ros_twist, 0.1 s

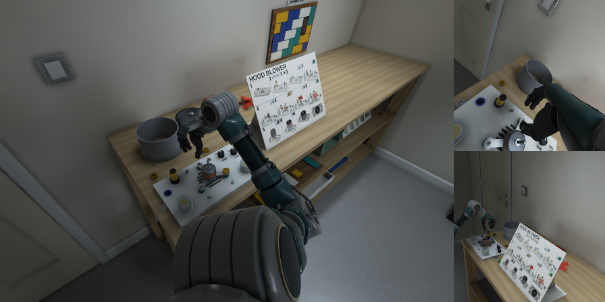R 232 -578 1014, 4 3 -100, 81 -59 1, 33, tips 15 23 124, 24 71 125, 6 71 125, -10 40 66, -22 39 60. Base. Head -83 43. Camera 60 -88 1488, 9 -73 -68, -99 -12 0

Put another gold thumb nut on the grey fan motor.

twist: {linear: {x: 0.103, y: 0.016, z: -0.007}, angular: {x: -0.04, y: 0.00, z: 0.63}}
gripper: {position: 0.033}
thumb: {thumb_x: 0.000, thumb_y: 0.000, thumb_z: 0.000}
index: {index_x: 0.000, index_y: 0.000, index_z: 0.000}
middle: {middle_x: 0.000, middle_y: 0.000, middle_z: 0.000}
ring: {ring_x: 0.000, ring_y: 0.000, ring_z: 0.000}
little: {little_x: 0.000, little_y: 0.000, little_z: 0.000}
cmd_vel: {linear: {x: 0.000, y: 0.000}, angular: {z: 0.00}}
head: {pan: 0.00, tilt: 0.00}
